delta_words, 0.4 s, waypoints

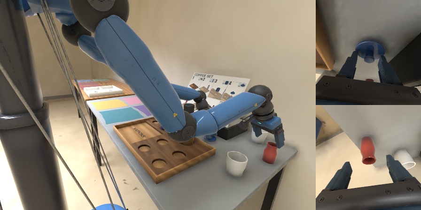R 472 312 558, 47 87 16, -31 0 95, 82. L 306 401 746, 29 88 -37, 79 0 62, 49. Base. Camera 1233, 1 30 96, 100 -2 0

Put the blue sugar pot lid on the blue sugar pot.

R right 0 tipaway 0 L right 0 close 6 B500500500
